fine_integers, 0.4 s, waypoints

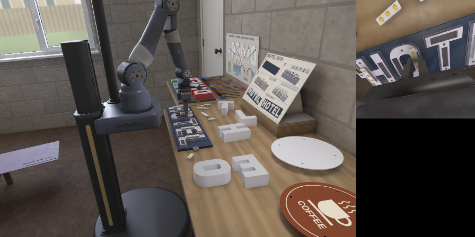R 323 125 54, 0 -1 -100, 0 -100 1, 15. Base. Camera 134 -1136 540, 10 92 -38, 99 -14 -7
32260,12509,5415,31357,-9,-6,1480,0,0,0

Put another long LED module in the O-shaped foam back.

32434,12463,5360,31363,-6,-52,778,-1903,-2,17
